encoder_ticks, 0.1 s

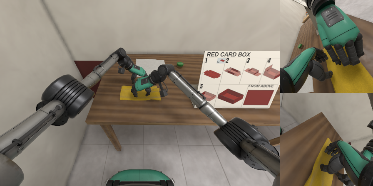R joints 47 20 -43 85 63 -73 -57, 532 -10 837, 21 0 -98, -2 100 0, 45, tips 15 17 124, 21 77 125, 4 77 126, -12 78 121, -27 79 109. L joints 73 -2 -43 24 75 -75 -76, 622 1 838, 0 -1 -100, -4 100 -1, 44, tips 15 -18 124, 21 -77 125, 4 -76 125, -12 -78 121, -28 -80 109. Torso joints 255. Base. Head 0 42. Camera 132 0 1306, 66 0 -75, 0 -100 0
2583,2273,1564,3015,2769,1218,1397,45,15,17,124,21,77,125,4,77,126,-12,78,121,-27,79,109,2882,2027,1564,2326,2897,1199,1179,44,15,-18,124,21,-77,125,4,-76,125,-12,-78,121,-28,-80,109,255,0,0,2048,2047,2526

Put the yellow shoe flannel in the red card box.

2582,2261,1557,2996,2761,1231,1391,45,15,17,124,21,77,125,4,77,126,-12,77,121,-27,79,109,2882,2017,1565,2308,2896,1209,1170,44,15,-17,124,21,-77,125,4,-76,125,-12,-78,121,-28,-79,109,255,0,0,2048,2046,2526
